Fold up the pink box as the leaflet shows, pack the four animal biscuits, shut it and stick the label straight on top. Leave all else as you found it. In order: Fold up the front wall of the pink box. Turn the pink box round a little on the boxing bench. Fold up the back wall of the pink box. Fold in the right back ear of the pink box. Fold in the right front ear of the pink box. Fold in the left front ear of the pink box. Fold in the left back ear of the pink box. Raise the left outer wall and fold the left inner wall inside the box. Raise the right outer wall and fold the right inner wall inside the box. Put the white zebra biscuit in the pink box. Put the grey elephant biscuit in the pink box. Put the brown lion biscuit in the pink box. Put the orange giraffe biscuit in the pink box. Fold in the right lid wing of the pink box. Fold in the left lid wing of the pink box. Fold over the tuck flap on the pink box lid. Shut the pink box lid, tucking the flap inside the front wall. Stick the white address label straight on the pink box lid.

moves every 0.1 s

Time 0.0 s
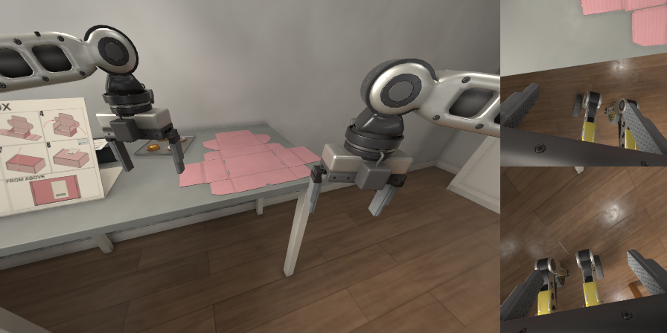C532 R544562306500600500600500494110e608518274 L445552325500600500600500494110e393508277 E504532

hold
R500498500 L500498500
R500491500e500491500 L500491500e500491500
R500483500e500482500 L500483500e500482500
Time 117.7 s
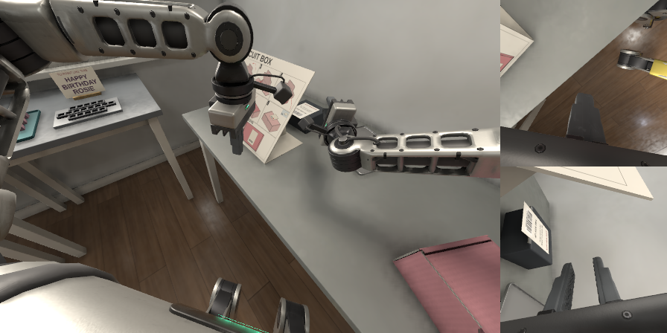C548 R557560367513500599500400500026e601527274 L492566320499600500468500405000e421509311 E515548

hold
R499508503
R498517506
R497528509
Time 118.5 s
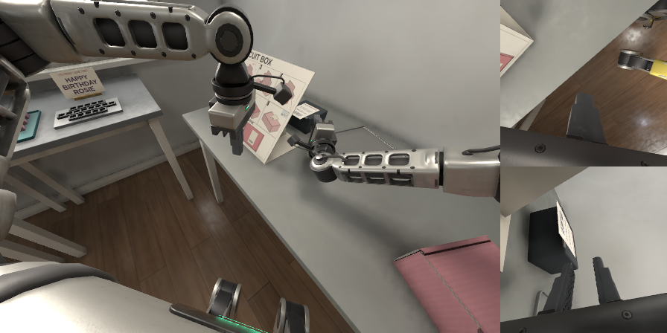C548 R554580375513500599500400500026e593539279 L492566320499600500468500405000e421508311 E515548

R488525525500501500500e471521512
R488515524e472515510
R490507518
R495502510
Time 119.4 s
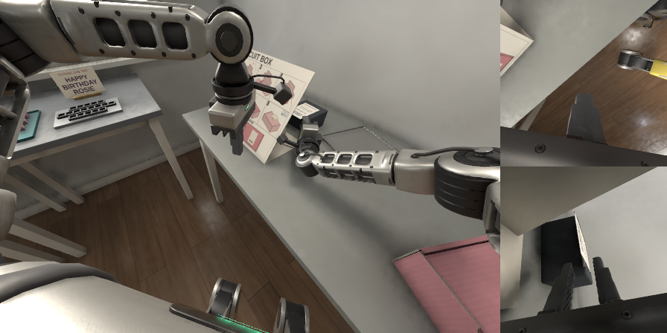C548 R549586384514500599500400500026e580547284 L492566320499600500468500405000e421509311 E515548

R498500508500500500494
R495500515
R493501518
R493501517
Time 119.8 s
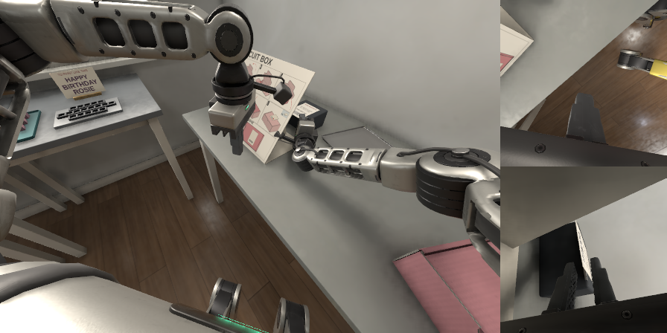C548 R547586390514500599500400500020e575548285 L492566320499600500468500405000e421509311 E515548

R495500514
R496499510
R498500505
hold
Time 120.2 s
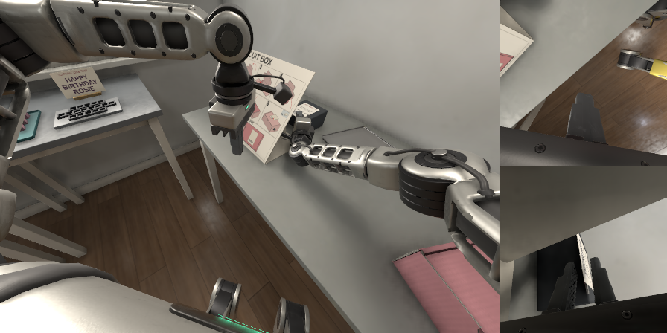C548 R546586394514500599500400500020e570550286 L492566320499600500468500405000e421509311 E515548

hold
R500500500500500500480
hold
hold
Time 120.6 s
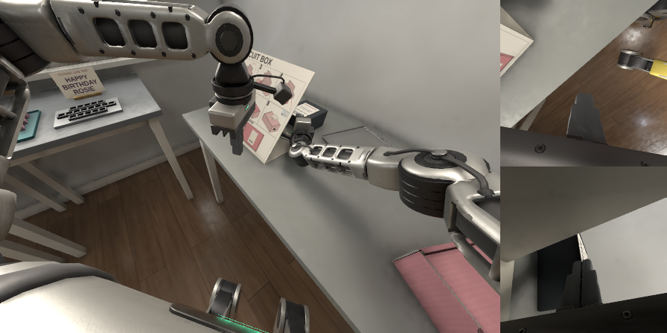C548 R546586394514500599500400500000e570550286 L492566320499600500468500405000e421509311 E515548

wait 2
R498499499
R497496498
R496492496
R496489495
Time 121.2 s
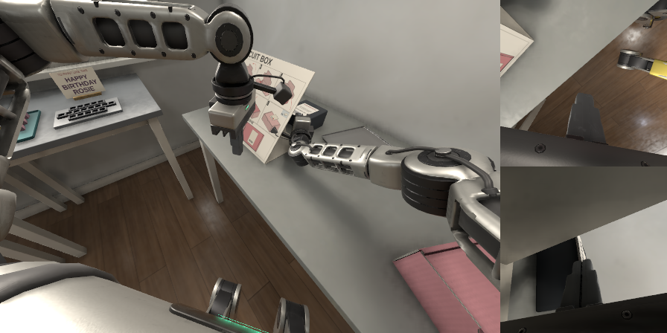C548 R545585393514500599500400500000e571549286 L492566320499600500468500405000e421509311 E515548

R501486496
R504486496e511486500
R503491497
hold
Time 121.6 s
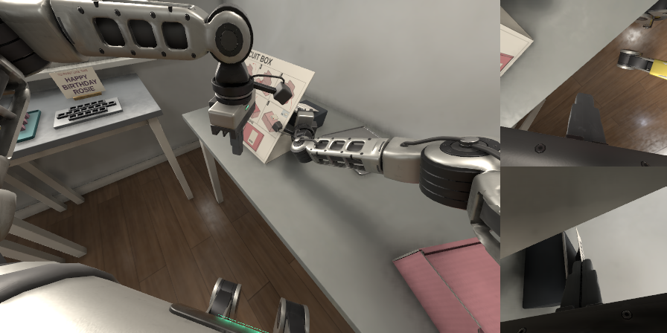C548 R546579392514500599500400500000e575544286 L492566320499600500468500405000e421509311 E515548

hold
R500499500
hold
R501499499
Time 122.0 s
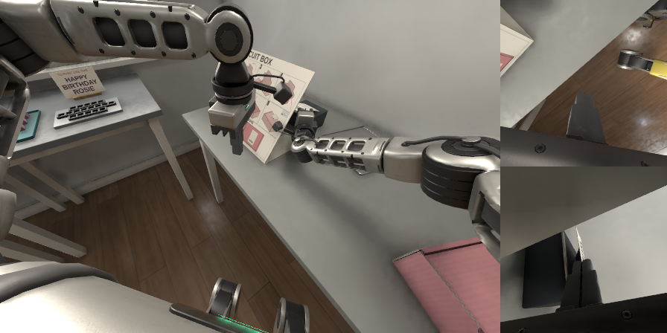C548 R546579392514500599500400500000e575544286 L492566320499600500468500405000e421509311 E515548

R504494494
R508487488
R514481479
R517479470
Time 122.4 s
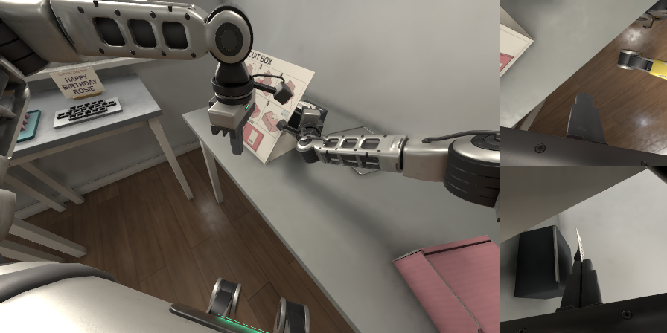C548 R548575388514500599500400500000e583539284 L492566320500600500468500405000e421509311 E515548

R516478465e535478485
R514479463e532479483
R511480462e530481482
R508481462
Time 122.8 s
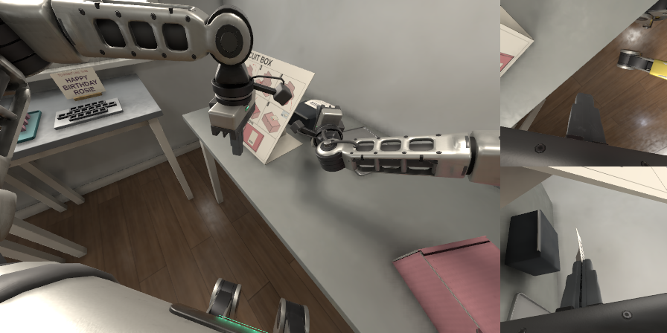C548 R555567373514500599500400500000e597531277 L492567320500600500468500405000e421509311 E515548

R505485468
R504487477
R502494488
R501499497
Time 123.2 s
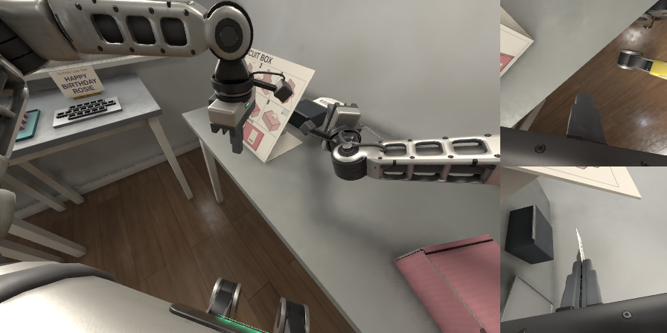C548 R557559360514500599500400500000e604527272 L492565320500600500468500405000e421508311 E515548

hold
hold
hold
B499500495
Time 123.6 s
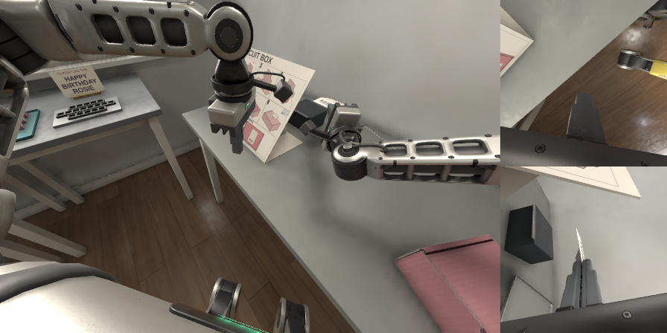C548 R557559360514500599500400500000e604527272 L492565320499600500468500405000e421508311 E515548

B498500487
B496500477
R501500499 L501500500 B494500467
B492500458
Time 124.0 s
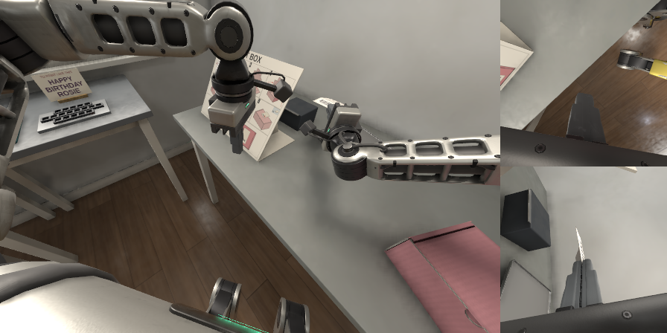C548 R557559360514500599500400500000e604527272 L492565320500600500468500405000e421508310 E515548

B491501451
R501500500 B489501444
L500500500 B488501437
B487500430
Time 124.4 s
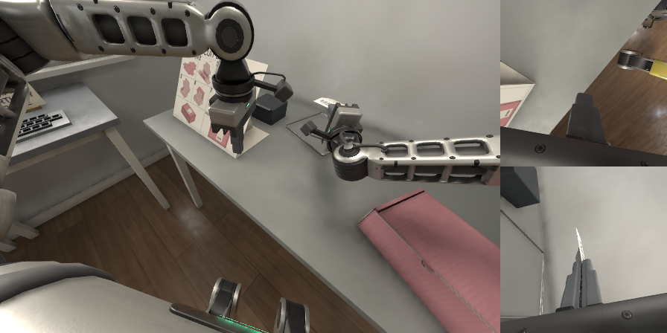C548 R557559360514500599500400500000e604527271 L492565320499600500468500405000e421508311 E515548

B487501426
B486501422
L500500500 B485501420
R501500499 B485501418
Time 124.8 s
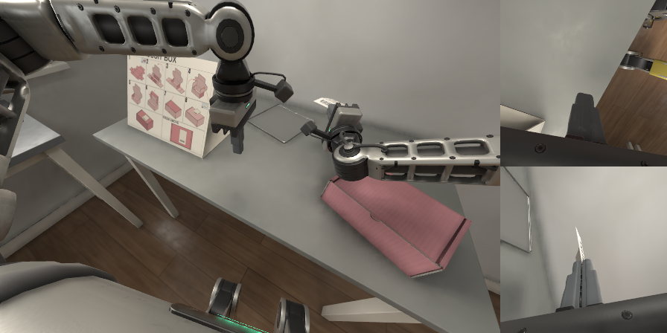C548 R557559360514500599500400500000e604527271 L492565320499600500468500405000e421508311 E515548

B485501418
R500500500 B485501419
B486501422
B486501425
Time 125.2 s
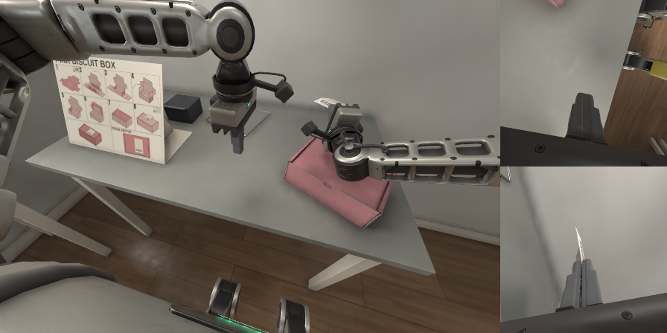C548 R557559360514500599500400500000e606527268 L492565320499600500468500405000e424508312 E515548

B487501429
B488501434
R499500500 B489501440
R499500501 B490501447
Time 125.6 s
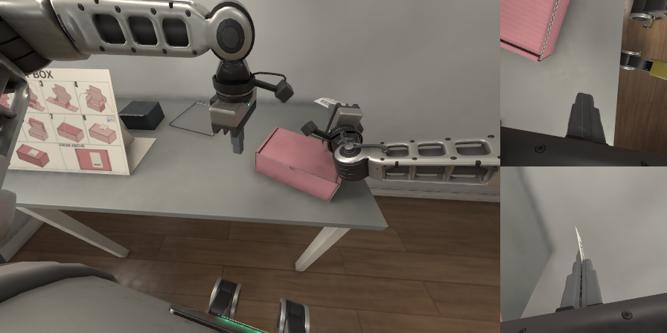C548 R557559360514500599500400500000e604527271 L492565320499600500468500405000e421508311 E515548

B492500456
L499500500 B494500464
R499500501 B495500473
B497500482
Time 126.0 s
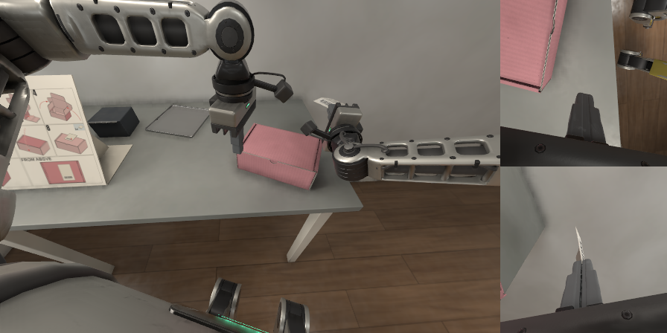C548 R557559360514500599500400500000e604527272 L492565320499600500468500405000e421508311 E515548

R498500500 L499500500
hold
hold
hold
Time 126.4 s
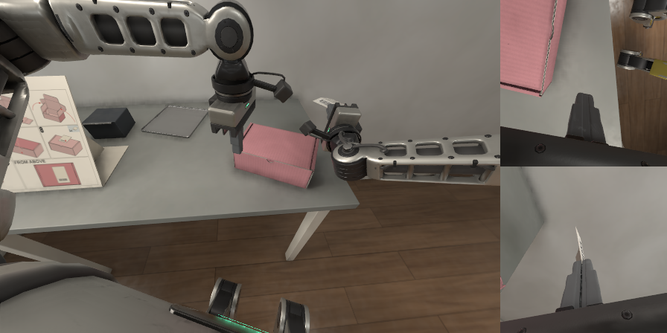C548 R557559360514500599500400500000e604527272 L492565320499600500468500405000e421508311 E515548

hold
R491503496500498500500 L503500509
R480505490499494501500 L507500520
R469507481498488501500 L511500531500501500500
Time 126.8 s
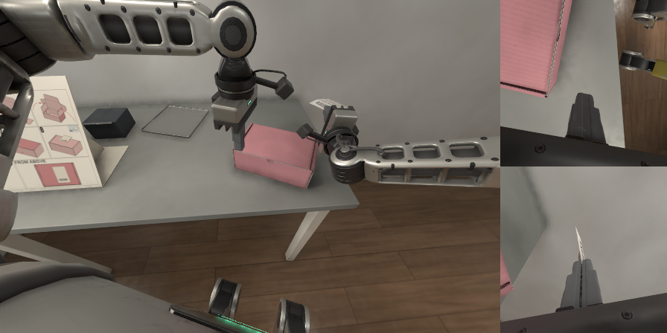C548 R553560358510501599500400500000e604528272 L493565324499600500468500405000e423509311 E515548

R464508474498483502500e507499494 L514499539
R462507468498480502500e509498492 L515499543500502500500e524502507
R464507465498479502500e510499490 L515500543500502500500e526503507
R465513467497479502500 L515499543501502499500e529503507
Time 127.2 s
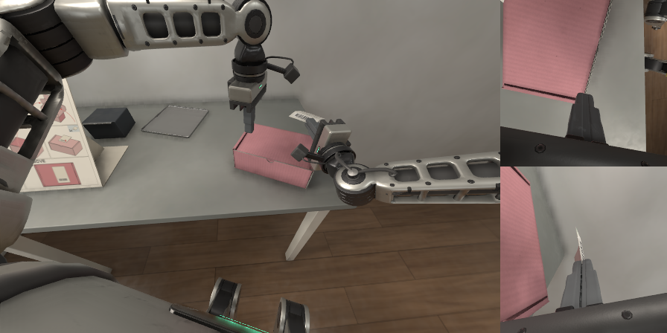C548 R537563345483503598502400504000e607527269 L499565341499600499466499406000e433510315 E515548

R466520472497480502500 L515500542501502499500e530504505
R472520481498484501500 L512500535
R480517489499488501500 L509500525
R489511495 L505499513
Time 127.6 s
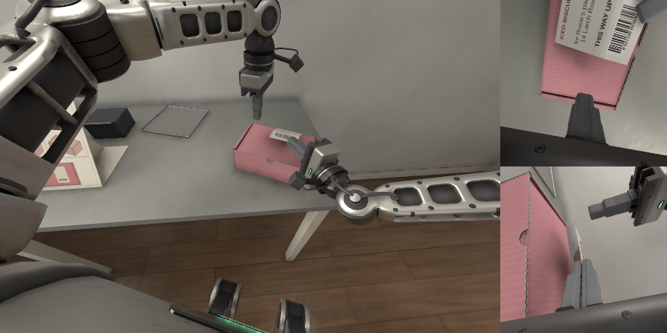C548 R525571336460506591503400508000e607532268 L504565356500600500464500407000e444512316 E515548

R497504498499498500500
R500500500
R500500501500500500500
R500500501
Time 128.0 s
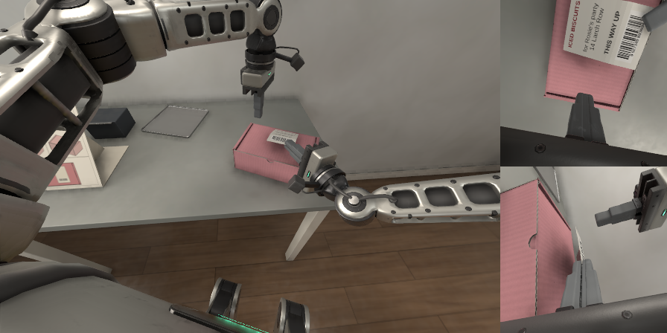C548 R524572336458506591503400508000e607532268 L505565357500600500464500407000e445512316 E515548

R500501500 L503501500
R501506500 L522508499
R501512500 L542516497
R501515500 L551522496
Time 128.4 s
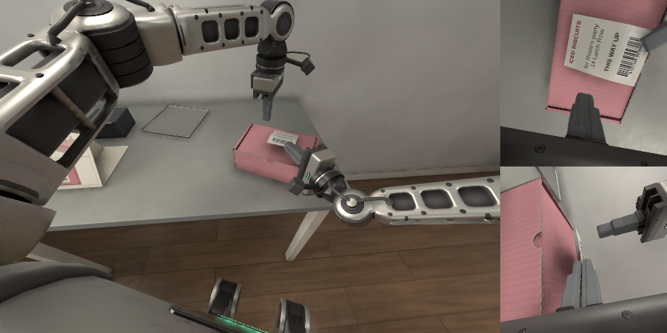C548 R525575336458506591503400508000e607534268 L514568357500600500464500407000e454515317 E515548

R500515500500499500500 L547525497
R500509500 L532526498e535514494
L516525499e518512497
R500500500 L505520500e506510500
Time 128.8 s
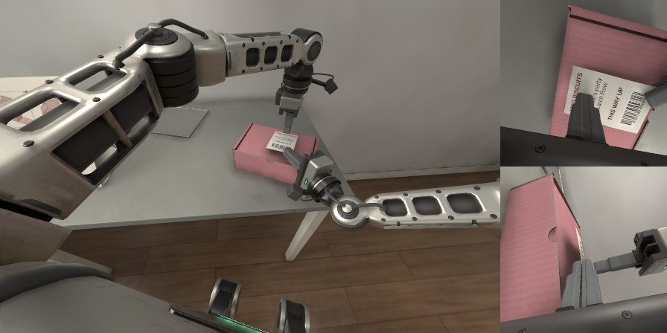C548 R525579336457506590503400508000e607537268 L528579356500600500464500407000e469521315 E515548

L500515500500500500500e501508501
L500509500e500502500
L500506500e500502500
L500504500
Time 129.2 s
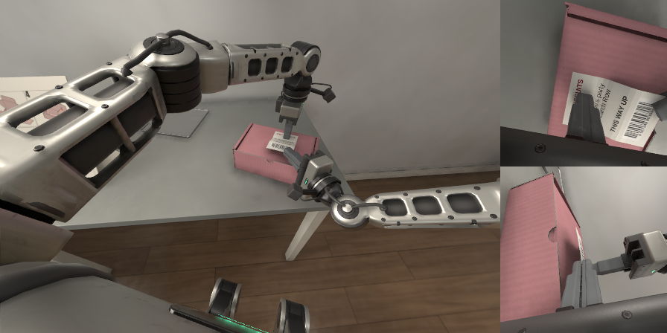C548 R525579336457506590503400508000e607537269 L528583356500600500464500407000e469523315 E515548

R500500500500500500510
hold
R500500500
hold
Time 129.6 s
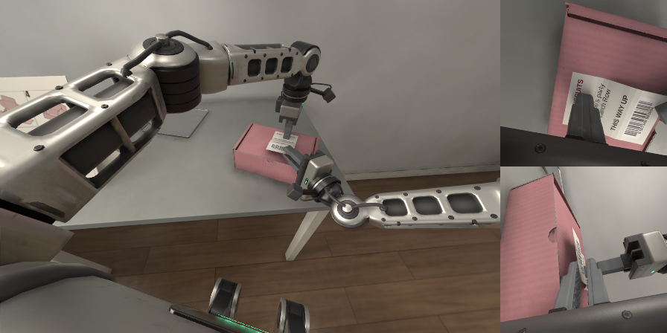C548 R525579336457506590503400508010e607537269 L528583356500600500464500407000e469523315 E515548

R501500498
R508500489e510505488
R518500480e519507476
R530498475e529505461
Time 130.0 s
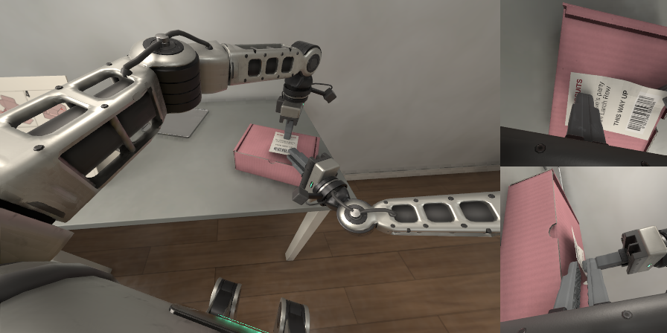C548 R528579332457506590503400508010e611539264 L529583355500600500464500407000e469523315 E515548

R542495480e533500450 L499502501500500500528
R546491490e529494449 L497493497
R546487498e522488454 L495483491501500500500
R546485503e517486458 L492483481
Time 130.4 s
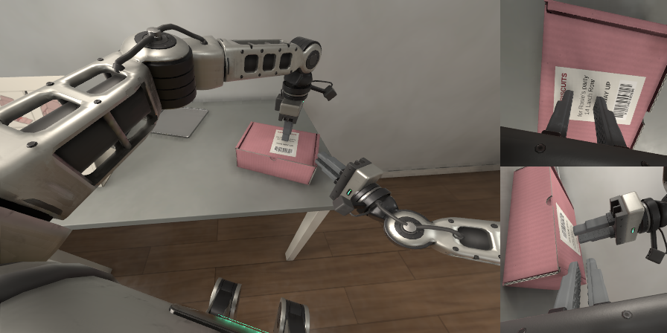C548 R547575326457506590503400508010e623536243 L527580354500600501464501407028e466521315 E515548

R547487506500500500540e512488463 L490494474501500499500
R548489508500500500540 L490506475501500499500
R547491508500500500540 L492513479
R539494506500501500520 L495515487
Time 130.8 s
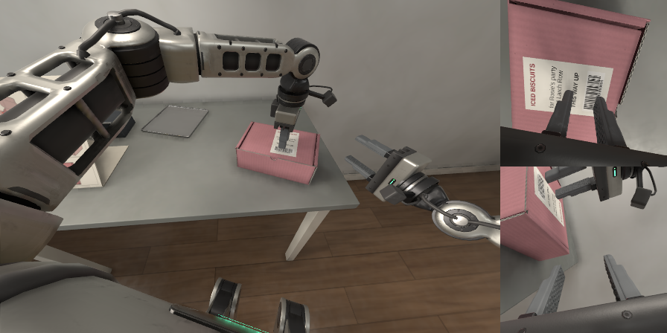C548 R567570329457506590503400508065e628532228 L524581343501600503464503407028e456518317 E515548

R528496504 L498513495500500500500
R514498502 L500508500
R505499501 L500501501500500500540
L500493501500500500540
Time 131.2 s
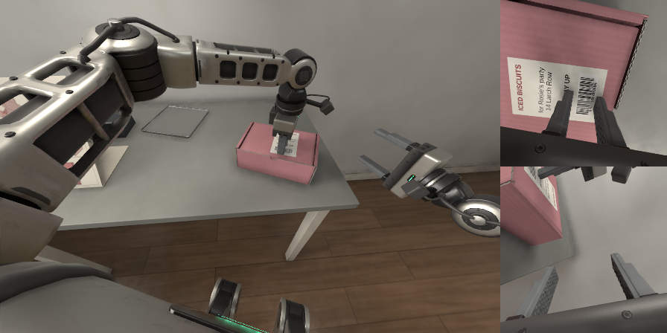C548 R575569330458506590503400508070e628532224 L523583342501600503464503407029e455520317 E515548

L499481501500500500540
L493466502e493482498
L484460505e485478497
L470469508e474483498
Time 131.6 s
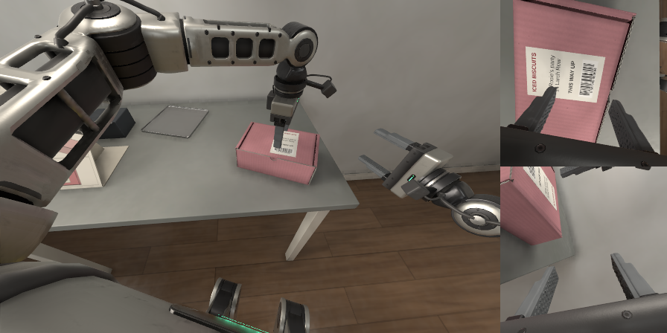C548 R575569330458506590503400508070e628532224 L520571343501600503464503407069e451513317 E515548

L459481511e464491498
L453489513e459496497
L452492514e461498496
L452493514e463499494
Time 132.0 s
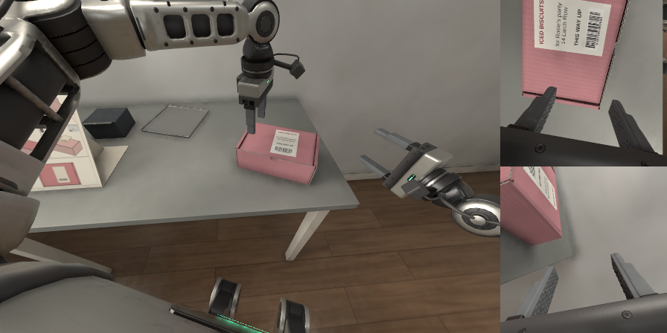C548 R575569330458506590503400508070e628532224 L501565348502600503464503407069e435511315 E515548

R500501500 L452493513e464500492
L452493513e466501491
L453493513e469501490
L462495511
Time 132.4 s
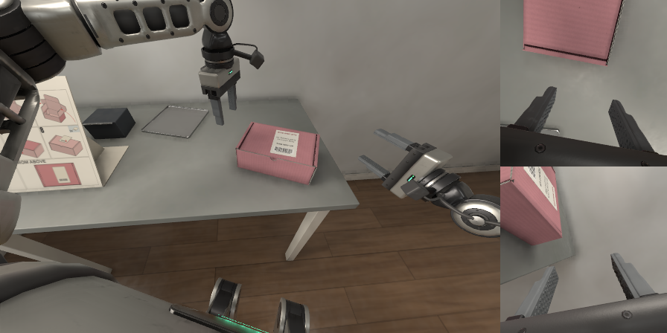C548 R575569330458506590503400508070e628532224 L480562354502600503464503407069e420511311 E515548

L473497508
L486498504
hold
hold
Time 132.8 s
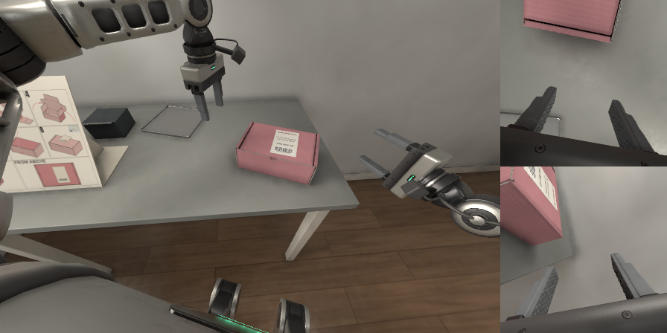C548 R575569330458506590503400508070e628532224 L473561356501600503464503407069e416512309 E515548

hold
hold
hold
R499500501
hold
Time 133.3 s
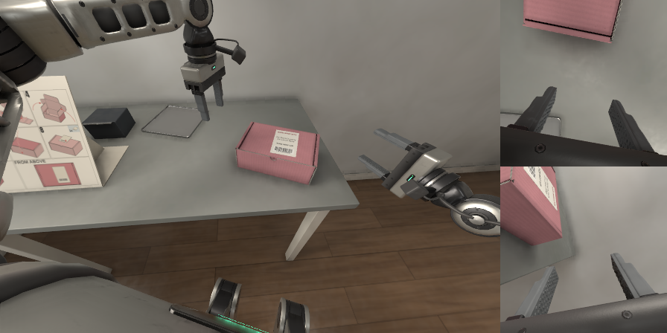C548 R574569331458506590503400508070e628532224 L473561356501600503464503407069e416512309 E515548

hold
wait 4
R500499500
hold
hold
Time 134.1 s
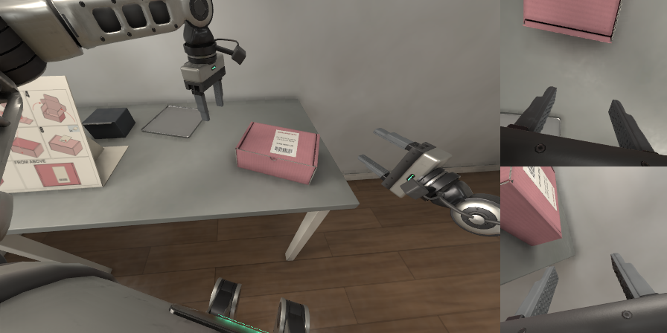C548 R574568331458506590503400508070e628532224 L473561356501600503464503407069e416512310 E515548

hold
hold
hold
hold
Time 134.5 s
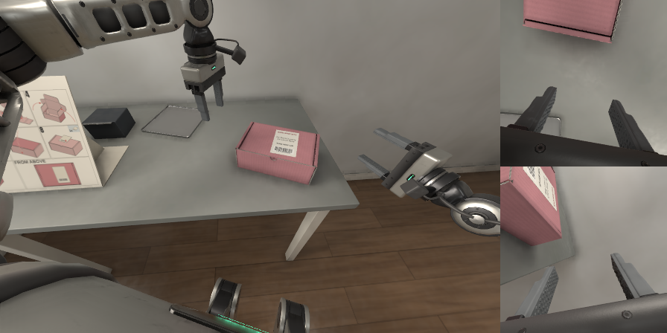C548 R574568331458506590503400508070e628532224 L473561356501600503464503407069e416512309 E515548

hold
hold
hold
hold
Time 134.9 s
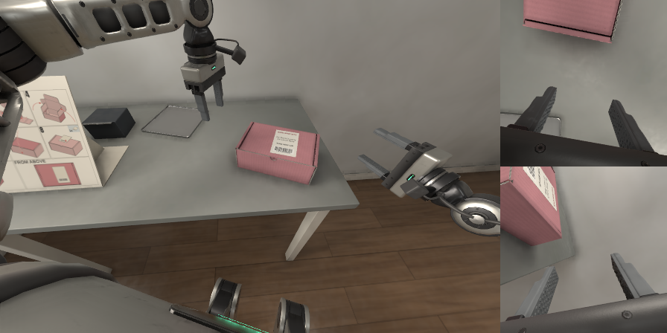C548 R574568331458506590503400508070e628532224 L473561356501600503464503407069e416512309 E515548

done
